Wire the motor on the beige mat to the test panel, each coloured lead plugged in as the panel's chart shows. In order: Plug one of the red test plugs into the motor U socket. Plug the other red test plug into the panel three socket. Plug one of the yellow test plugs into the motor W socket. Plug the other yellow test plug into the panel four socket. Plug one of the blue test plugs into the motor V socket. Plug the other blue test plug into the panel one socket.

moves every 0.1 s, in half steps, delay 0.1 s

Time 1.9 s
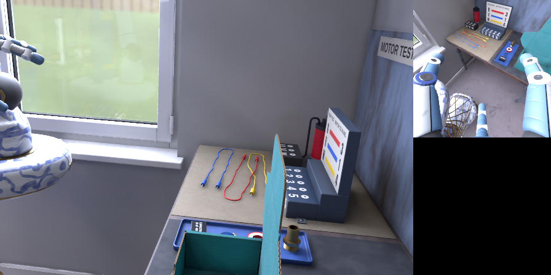C518 R410529438574554540516543411142t500418647i571541647m429541647e337477488

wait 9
R502500502
R508500506t500506500i495497500m505497500
R512500510t500512500i490494500m510494500
R510500508t500511500i490494500m510494500
R504500504t500509499i491495499m509495499
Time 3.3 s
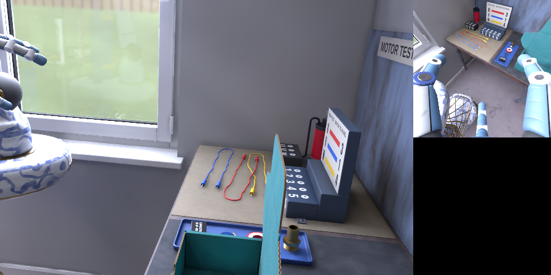C518 R412529439574554540516543411135t500424647i565538647m435538647e338476489

Rt500506500i491495500m509495500
Rt500505500i490495500m510495500
Rt500506500i490494500m510494500
Rt500507500i490494500m510494500
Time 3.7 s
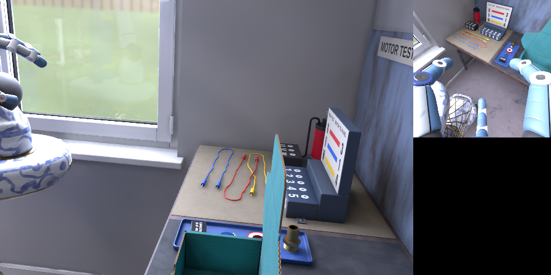C518 R412529440574554540516543411110t500435647i554531647m446531647e338476489

Rt500508500i490494500m510494500 B503500497
Rt500508500i490494499m510494499 B510501490
Rt500508500i490494495m510494495 B519503480
Rt500508500i490494491m510494491 B529504471
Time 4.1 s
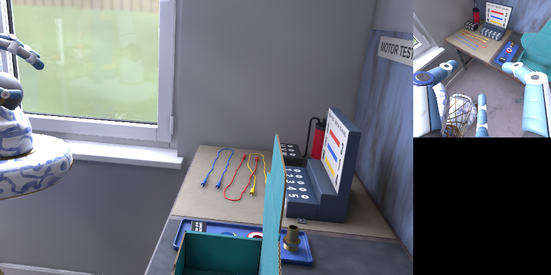C518 R413529439575554539515543411085t500444647i541524647m459524647e340476490

Rt500508500i489494487m511494487 B537505462
Rt500511496i490494491m510494491 B542505456
Rt500512492i491495495m509495495 B547505452
Rt500512488i491495498m509495498 B549505450
